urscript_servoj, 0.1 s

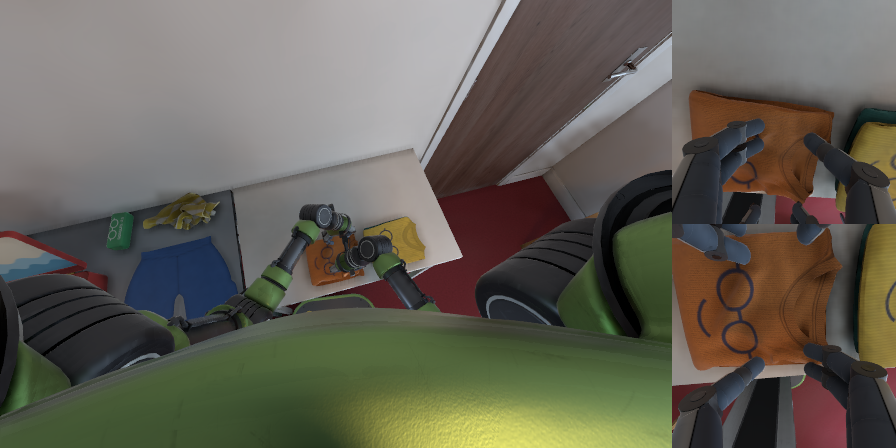R joints -23 -25 104 40 -71 93, 274 -69 74, 5 0 -100, 14 -99 0, 42, tips 0 -30 145, 12 29 146, -12 29 146. L joints -33 0 82 36 -60 120, 392 -52 68, -5 -1 -100, 14 -99 0, 42, tips 0 30 145, 12 -29 147, -12 -29 147. Torso joints 770. Base. Camera 88 -7 990, 36 -4 -93, -12 -99 0
servoj([-0.3999, -0.4278, 1.8203, 0.7037, -1.2324, 1.6218]) # right
rq_move(171) # right
set_thumb([0.000, -0.030, 0.145]) # right
set_index([0.012, 0.029, 0.146]) # right
set_middle([-0.012, 0.029, 0.146]) # right
servoj([-0.5727, 0.0024, 1.4257, 0.6287, -1.0525, 2.0868]) # left
rq_move(170) # left
set_thumb([0.000, 0.030, 0.145]) # left
set_index([0.012, -0.029, 0.147]) # left
set_middle([-0.012, -0.029, 0.147]) # left
set_torso([0.770])
set_base([0.000, 0.000, 0.0000])

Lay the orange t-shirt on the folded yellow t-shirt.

servoj([-0.4146, -0.4180, 1.7851, 0.7109, -1.2020, 1.6138]) # right
rq_move(169) # right
servoj([-0.5689, 0.0020, 1.4122, 0.6350, -1.0436, 2.0734]) # left
rq_move(171) # left
set_base([0.000, 0.000, -0.0001])
